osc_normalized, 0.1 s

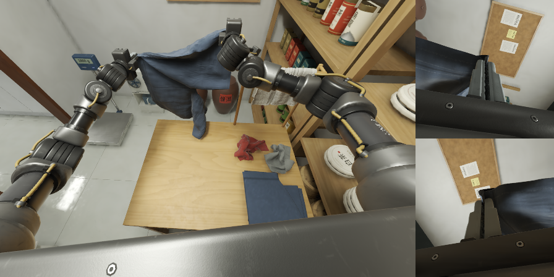R 787 -163 1393, 98 -17 -5, -5 2 -100, 2. L 855 253 1284, 98 -17 -11, 10 -2 99, 3. Base. Head -6 54. Camera 124 -8 1626, 58 -6 -81, -10 -100 0

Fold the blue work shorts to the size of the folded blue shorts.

[0.003, 0.003, 0.005, 0.000, 0.000, 0.000, 0.99, 0.010, -0.001, 0.002, 0.000, 0.000, 0.000, 1.00, 0.000, 0.000, 0.000, 0.000, 0.000]
